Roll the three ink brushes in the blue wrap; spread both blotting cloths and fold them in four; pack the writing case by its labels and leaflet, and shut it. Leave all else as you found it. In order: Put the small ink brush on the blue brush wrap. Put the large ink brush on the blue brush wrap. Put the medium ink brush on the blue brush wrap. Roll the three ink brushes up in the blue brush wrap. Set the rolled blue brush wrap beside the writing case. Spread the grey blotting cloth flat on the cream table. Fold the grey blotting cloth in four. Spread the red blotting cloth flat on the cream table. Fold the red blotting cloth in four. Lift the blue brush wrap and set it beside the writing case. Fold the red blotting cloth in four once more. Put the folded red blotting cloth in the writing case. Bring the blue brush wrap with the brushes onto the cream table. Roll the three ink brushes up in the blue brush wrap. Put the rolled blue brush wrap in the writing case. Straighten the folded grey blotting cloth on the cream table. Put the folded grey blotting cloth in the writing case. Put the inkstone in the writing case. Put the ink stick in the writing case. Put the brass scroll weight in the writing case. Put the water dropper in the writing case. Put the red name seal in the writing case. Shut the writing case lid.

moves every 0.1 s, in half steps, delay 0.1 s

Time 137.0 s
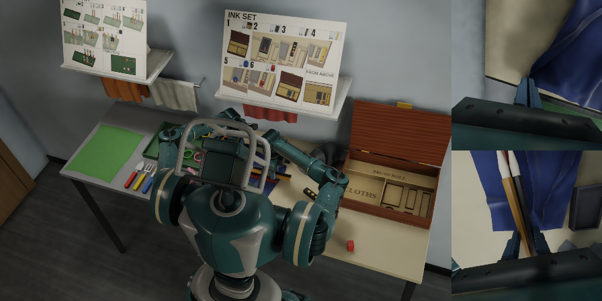C548 R493869533500600500540500592028e541815475 L461877588508598519459521411002e400802532

hold
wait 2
L500500500500500500522
hold
hold
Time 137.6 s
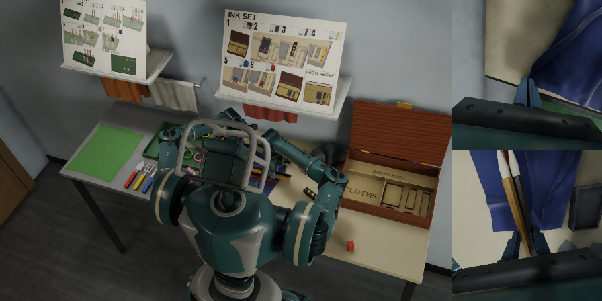C548 R493869533500600500541500591028e541814475 L460877588508598519460521411010e400802532

hold
hold
hold
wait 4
R484502515 L502490506
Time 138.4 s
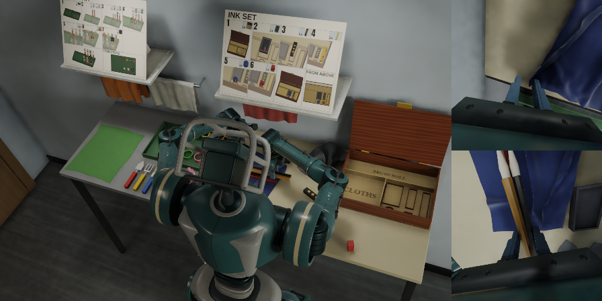C548 R493869533500600499541500591028e541814475 L460877588508598519460521411024e400802532

R470504529 L504480509
R461506537 L504472509e505478507
R464506535502502499500 L502470506497500499503e502480506
R472506528 L499468496
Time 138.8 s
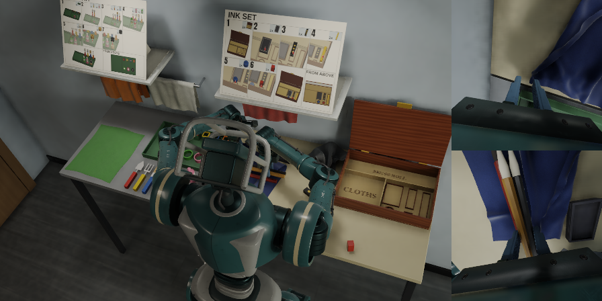C548 R486870540500600499541501591028e531813479 L461872589509598518460520411026e401798533

R480506521 L491468482496500501500
R487508516 L483468468493500505500
R488506513 L481466456491500506500
R490506513 L476470449489500504500
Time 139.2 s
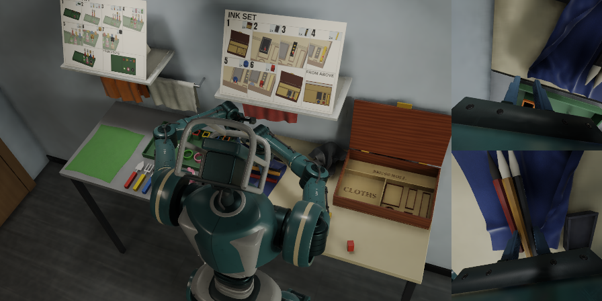C548 R483872543500600500541500591028e525812481 L458866584506599514459516410027e395795533

R491506510 L476472449489500504500
R492504507 L480478459491500504500
R496504506 L485484467493500503500
L491492482
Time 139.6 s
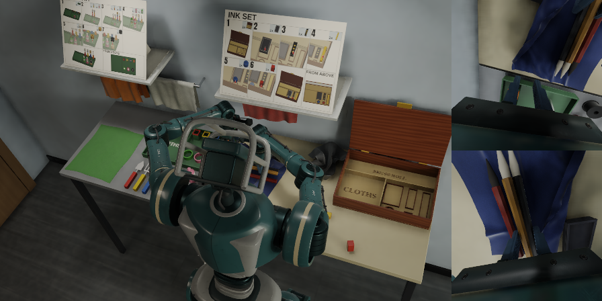C548 R481873545500600500541500591028e521811482 L454861575504600508459509409027e388793532

hold
hold
hold
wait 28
R500506500
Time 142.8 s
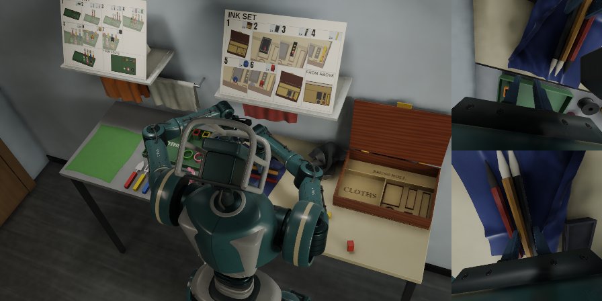C548 R481873545500600500541500591028e521811482 L454860574504600507459508409027e388793532

R502512499
R504516499
R504516499
R501512497
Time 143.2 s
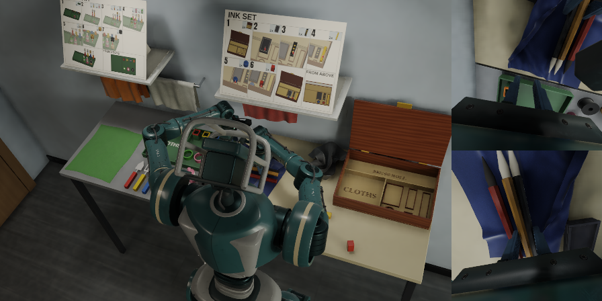C548 R482876545500600500541500591028e521812481 L454860574504600507459508409027e388793532

R498508494
R497504493
R496504491
R496502491
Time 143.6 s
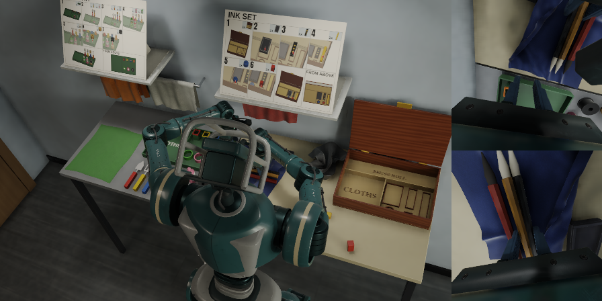C548 R481877543500600500541500591028e522814480 L454860574504600507459508409027e388793532

R496502491
hold
hold
hold
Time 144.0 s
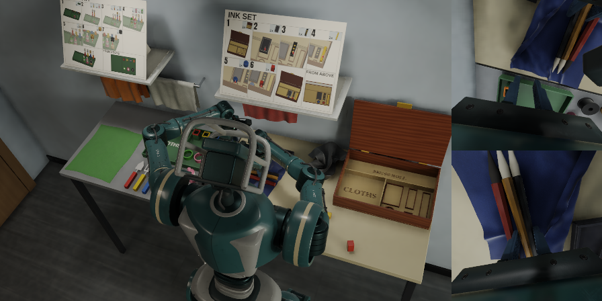C548 R481877542500600500541500591028e522814480 L454860574504600507459508409027e388793532

hold
R500500500500500500510
R500500500500500500506
hold
hold
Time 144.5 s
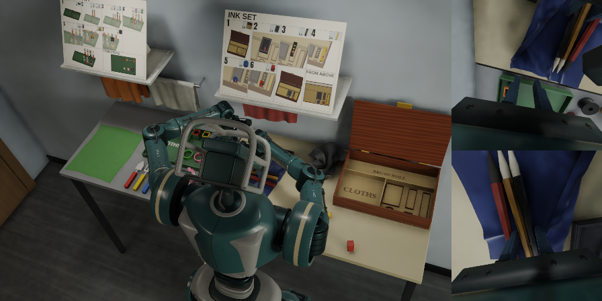C548 R481877542500600500541500591034e522814480 L454860574504600507459508409027e388793532

hold
hold
R500490500
R500482500500500500503
R500478500
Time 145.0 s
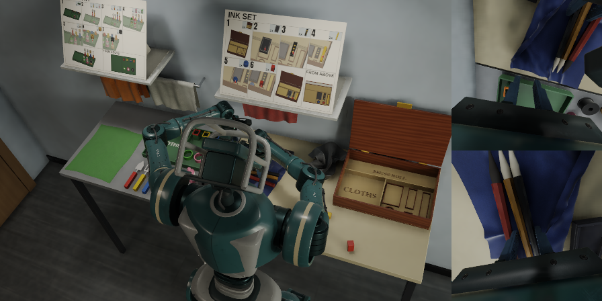C548 R481875542500600500541500591035e523814480 L454860574504600507459508409027e388793532

R499482498500500500512
R498488494
R496496491500500500519
R496500489
